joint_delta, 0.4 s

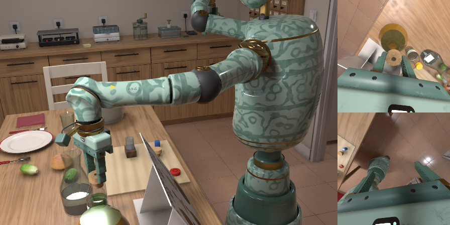R joints 106 -22 66 102 10 152 31, 400 -405 1223, 0 0 -100, 0 -100 0, 110. L joints 116 85 -109 51 127 -112 67, 329 738 1049, -1 0 -100, 91 -42 -1, 40. Torso joints 362. Base. Camera -171 1391 1533, 38 -85 -37, -92 -40 -3

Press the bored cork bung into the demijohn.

L450491484471507569445490 B500500500
